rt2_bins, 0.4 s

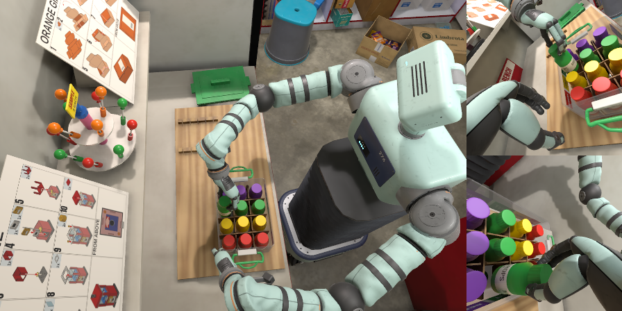R 561 -2 186, 27 15 -95, -49 87 0, 30, tips 13 18 105, 18 60 105, 4 61 106. L 608 185 210, 0 0 -100, -31 95 0, 40, tips 12 -13 105, 18 -65 106, 3 -66 105. Base. Camera 625 282 1109, -13 -42 -90, -97 26 1

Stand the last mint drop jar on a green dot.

0 128 128 75 128 128 128 208 128 128 128 128 128 128 128 128 128 128 128 128 128 128 128 128 128 128 128 128 128 128 128 128 128 128 128 128
